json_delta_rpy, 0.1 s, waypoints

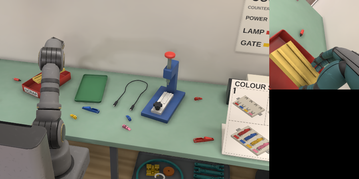R 583 238 83, 7 -6 -100, 52 86 -2, 43, tips 13 9 105, 18 64 105, 3 64 105. Base. Camera -762 -463 1010, 80 16 -58, 20 -98 1

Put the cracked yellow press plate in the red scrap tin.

{"arm": {"position": {"x": 10.2, "y": 20.1, "z": -6.8}, "rotation": {"roll": 0.9, "pitch": -0.2, "yaw": 9.5}, "grip": 0.36, "thumb": {"thumb_x": 0.9, "thumb_y": 20.7, "thumb_z": -3.1}, "index": {"index_x": -0.4, "index_y": -13.4, "index_z": -2.8}, "middle": {"middle_x": 0.2, "middle_y": -8.3, "middle_z": -1.9}}}
